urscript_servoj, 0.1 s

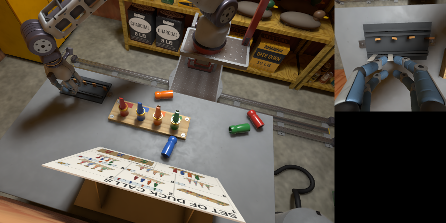R joints 43 52 66 -3 66 -132, 785 -487 925, -8 0 -100, 0 100 0, 11, tips 18 -13 147, 18 15 146, -18 13 146, -18 -13 146. Torso joints 399. Camera 1188 -26 1583, -52 -8 -85, -26 96 6
servoj([0.7540, 0.8995, 1.1443, -0.0601, 1.1514, -2.2983])
rq_move(232)
set_thumb([0.018, -0.013, 0.147])
set_index([0.018, 0.015, 0.146])
set_middle([-0.018, 0.013, 0.146])
set_ring([-0.018, -0.013, 0.146])
set_torso([0.399])

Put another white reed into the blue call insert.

servoj([0.7474, 0.8586, 1.1538, -0.0532, 1.1792, -2.2961])
rq_move(235)
set_thumb([0.018, -0.013, 0.146])
set_index([0.018, 0.014, 0.146])
set_middle([-0.018, 0.012, 0.146])
